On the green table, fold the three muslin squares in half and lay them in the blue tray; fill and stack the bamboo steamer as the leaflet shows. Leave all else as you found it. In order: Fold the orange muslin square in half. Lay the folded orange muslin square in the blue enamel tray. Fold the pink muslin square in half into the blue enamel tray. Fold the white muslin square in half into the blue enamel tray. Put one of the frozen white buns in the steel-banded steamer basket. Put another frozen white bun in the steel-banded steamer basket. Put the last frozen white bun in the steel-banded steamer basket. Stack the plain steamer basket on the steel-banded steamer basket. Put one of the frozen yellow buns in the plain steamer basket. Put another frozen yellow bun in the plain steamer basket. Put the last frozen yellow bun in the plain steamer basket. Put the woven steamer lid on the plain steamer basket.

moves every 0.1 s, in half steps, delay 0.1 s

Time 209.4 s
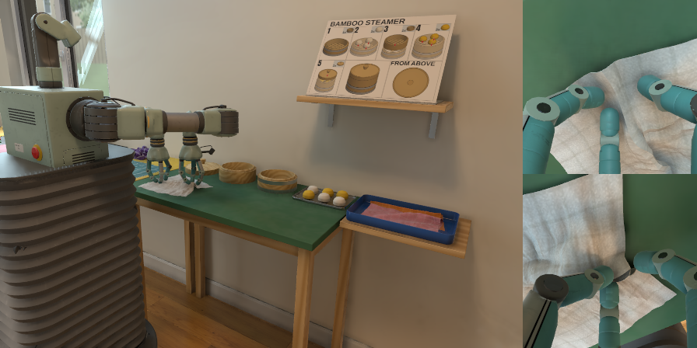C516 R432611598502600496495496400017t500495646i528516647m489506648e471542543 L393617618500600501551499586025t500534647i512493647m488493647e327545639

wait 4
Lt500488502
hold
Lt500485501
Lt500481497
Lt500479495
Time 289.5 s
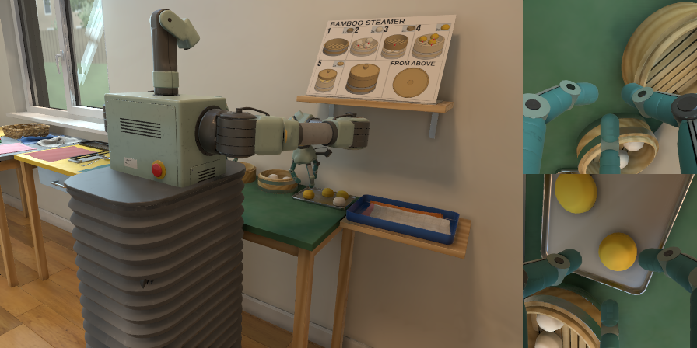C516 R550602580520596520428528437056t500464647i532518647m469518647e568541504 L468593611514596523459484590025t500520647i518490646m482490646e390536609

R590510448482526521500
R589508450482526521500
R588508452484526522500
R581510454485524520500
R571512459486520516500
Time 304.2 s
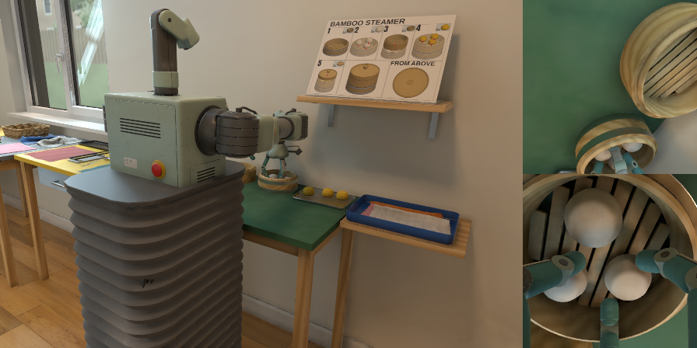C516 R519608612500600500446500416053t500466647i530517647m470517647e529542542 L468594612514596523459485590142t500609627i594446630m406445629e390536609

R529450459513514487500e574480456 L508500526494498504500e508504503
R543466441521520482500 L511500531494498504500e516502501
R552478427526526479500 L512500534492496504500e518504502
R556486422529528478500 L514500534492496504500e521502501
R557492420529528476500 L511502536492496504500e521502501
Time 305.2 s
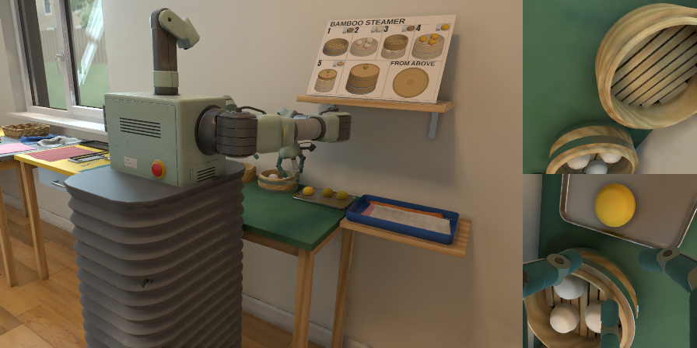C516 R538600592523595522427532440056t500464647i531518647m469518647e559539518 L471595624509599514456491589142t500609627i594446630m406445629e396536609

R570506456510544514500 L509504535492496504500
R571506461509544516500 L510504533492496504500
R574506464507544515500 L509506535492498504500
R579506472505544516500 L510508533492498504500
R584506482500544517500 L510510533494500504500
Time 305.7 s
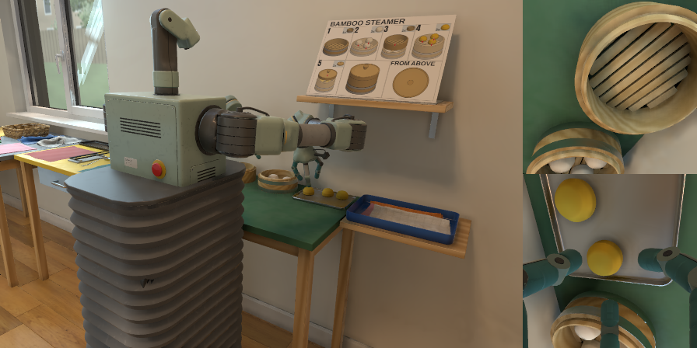C516 R551602584522595522410528466056t500464647i531518647m469518647e567544506 L473596631506599509454495589142t500609627i594446630m406445629e401536609

R588508490498544518500 L510514533494500504500
R590508495495544520500 L511516531494500504500
R592508498494544519500 L508516532494500504500
R591508499494542519500 L509516530492500504500
R585508499494540519500 L507514528494500504500
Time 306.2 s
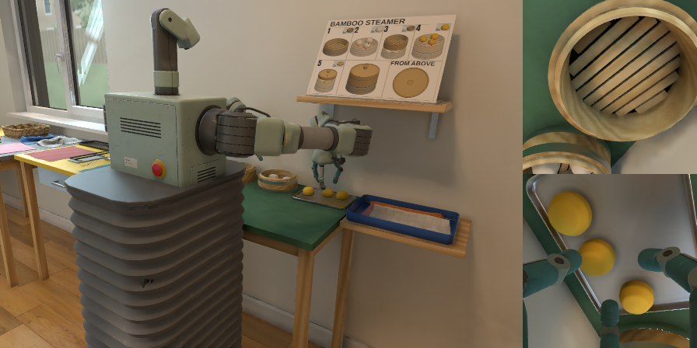C516 R568604582515598515402517493056t500464647i531518647m469518647e568546503 L476599638503600504454497589142t500609627i594446630m406445629e408537608

R574506500495536515500 L507512523494500504500
R560506497495528513500 L504508518
R543502498497522509500 L504506514497500501500
R528500497
hold
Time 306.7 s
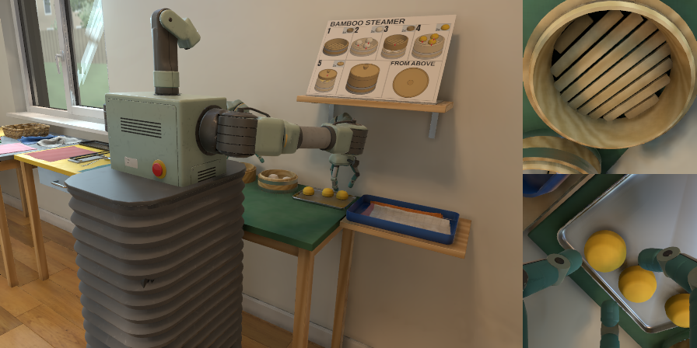C516 R582606583507599509401506515056t500464647i531518647m469518647e566546507 L477602643500600501454500589142t500609627i594446630m406445629e415538607

hold
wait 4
R496496499 L496498499
R495496502
hold
L496498499
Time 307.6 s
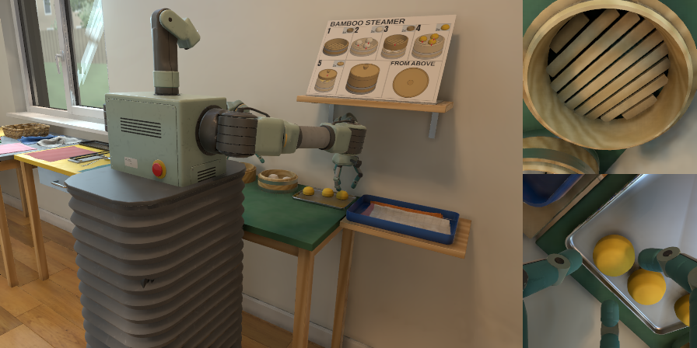C516 R584606583507599508402505518056t500464647i531518647m469518647e565545508 L477603643500600500454500589142t500609627i594446630m406445629e416539607

hold
hold
hold
L499506497
L499516497
R499498497 L499528497
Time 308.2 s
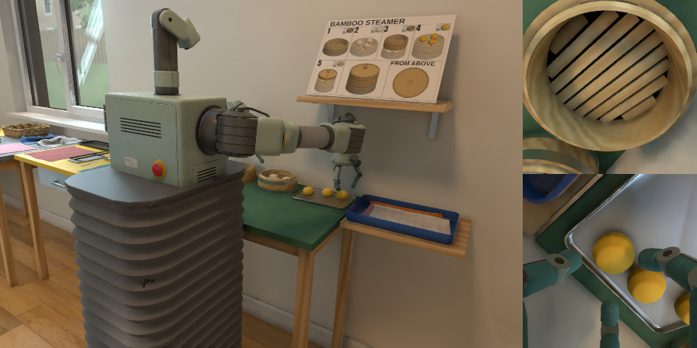C516 R584606583507599508402505518056t500464647i531518647m469518647e565545509 L477603644500600500454500589142t500609627i594446630m406445629e416539607

L497532497
L497532497
L497528497
L498524499
L499520497
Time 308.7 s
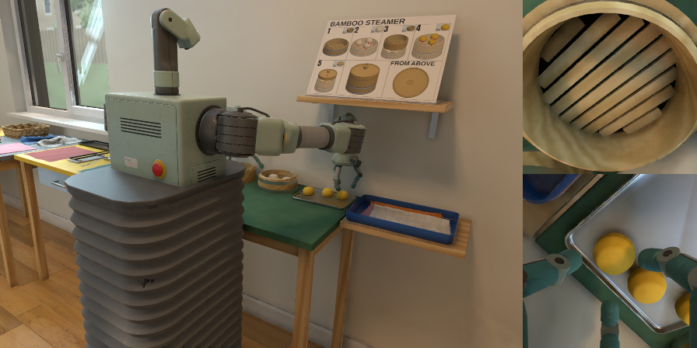C516 R584606583507599508402505518056t500464647i531518647m469518647e565545509 L477609644500600500454500589142t500609627i594446630m406445629e416542607

L499514497
L499508497
hold
hold
hold
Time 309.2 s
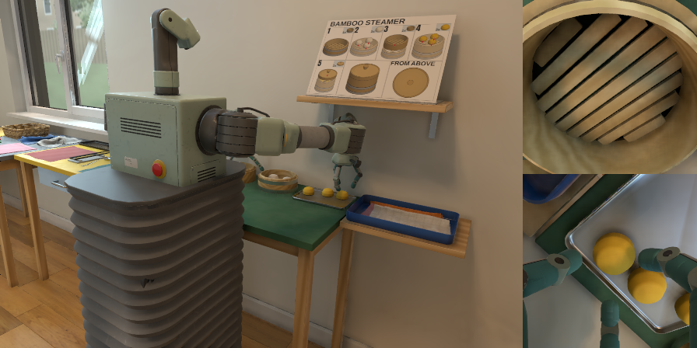C516 R584606583507599508402505518056t500464647i531518647m469518647e565546509 L477612644500600500454500589142t500609627i594446630m406445629e416544606

Lt500496503i496502503m504503503
Lt500495504i495503503m505503503
Lt500495504i495503503m505503503
Lt500495504i495503503m505503503
Lt500495505i495503504m505503504
Lt500496504i495503504m505503504
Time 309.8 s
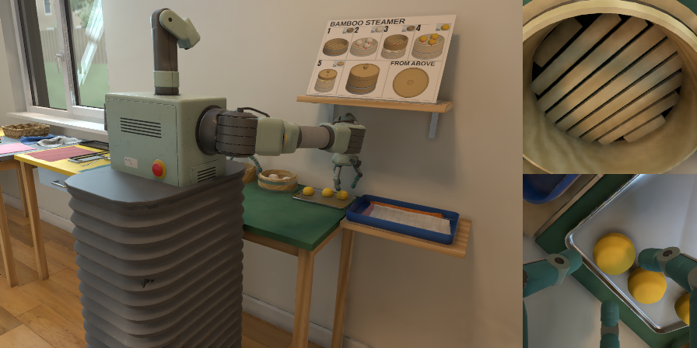C516 R584606583507599508402505518056t500464647i531518647m469518647e565546509 L477612644500600500454500589142t500602632i587450634m413450634e416544606

Lt500495504i496502504m504502504
Lt500494504i500500499m504502503
Lt500494504i501500499m504502503
Lt500495503m505503503
Lt500496503m504502503
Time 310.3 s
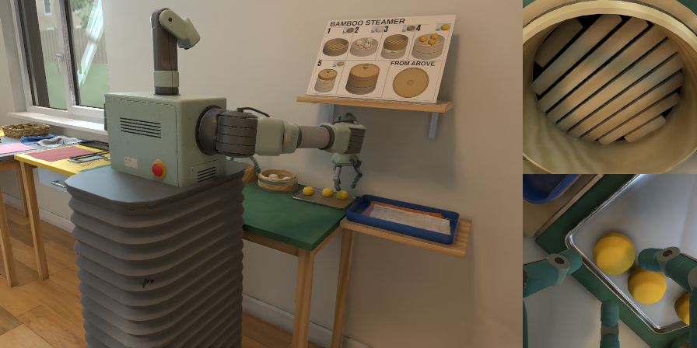C516 R584606583507599508402505518056t500464647i531518647m469518647e565546509 L477612644500600500454500589142t500594639i586451635m419453639e416544606

Lt500497503m499500500
Lt500499500i496502502m502501501
Lt500493502i489506506m511507505
Lt500487504i482510509m520512508
Lt500487505i482510509m521512508
Lt500488505m519511508
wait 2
L497496497
L497492497
L497488497
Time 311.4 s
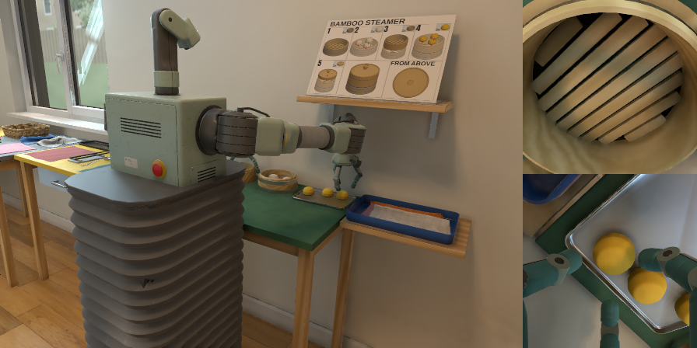C516 R584606583507599508402505518056t500464647i531518647m469518647e565546509 L477612644500600500454500589142t500590641i583453637m423456641e416544606

L496482499
L498476499
L499474497
L499480497
L497486497
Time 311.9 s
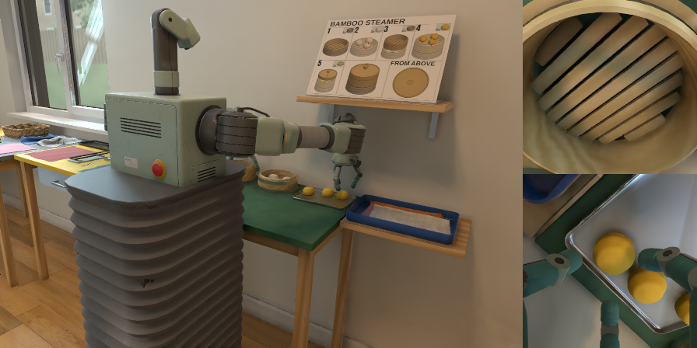C516 R584606583507599508402505518056t500464647i531518647m469518647e565546509 L477609644500600500454500589142t500590641i583453637m423456641e416543607

hold
hold
L499496497
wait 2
L499490497
L499484497
L497472497
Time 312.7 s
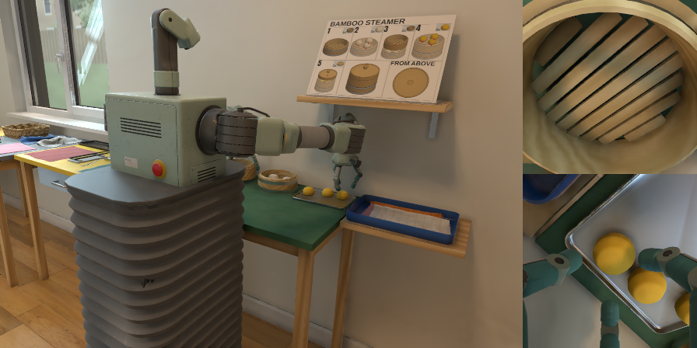C516 R584606583507599508402505518056t500464647i531518647m469518647e565546509 L477608644500600500454500589142t500590641i583453637m423456641e416542607

L497462497
L497450497
L499442496t500487505i484510508m517511507
L512440489
L526442479
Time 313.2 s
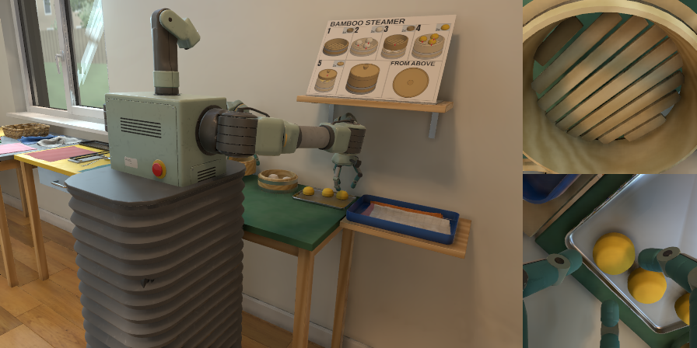C516 R584606583507599508402505518056t500464647i531518647m469518647e565546509 L477601644500600500454500589142t500590641i583453637m423456641e415538607

L545458467
L556474460
L564488454
L567494453
L569496452
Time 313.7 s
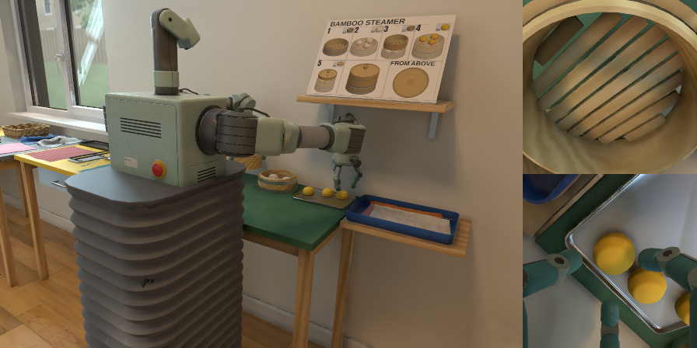C516 R584606583507599508402505518056t500464647i531518647m469518647e565546509 L485594639500600500454500589142t500590641i583453637m423456641e422533605

L570496450
L570498450
L567498451
L567498451
L567498451
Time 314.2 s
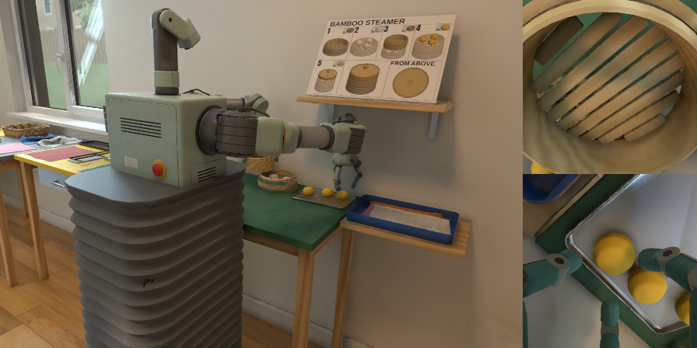C516 R584606583507599508402505518056t500464647i531518647m469518647e565545509 L499594630500600500454500589142t500590641i583453637m423456641e433533601

L567498451
L567498453
L562498456
L555496457
L546496463i484509508m516512507
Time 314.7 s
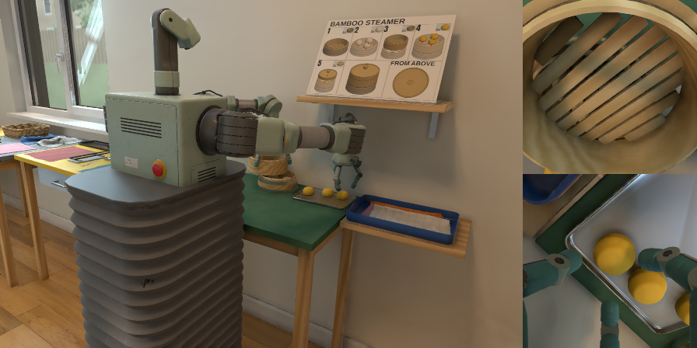C516 R584606583507599508402505518056t500464647i531518647m469518647e565545509 L513594621500600500454500589142t500590641i583453637m423456641e446534594

L538496471
L529496478
L519498481
L511502487
L503506492
